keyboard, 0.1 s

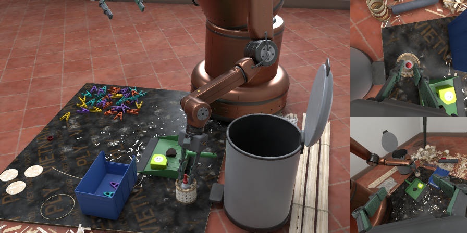R -216 454 1460, 48 54 -69, -82 -1 -58, 138. L 3 938 988, -19 95 -27, -81 0 58, 31. Camera 1055, -2 56 83, 100 4 0

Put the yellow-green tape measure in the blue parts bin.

L> r4
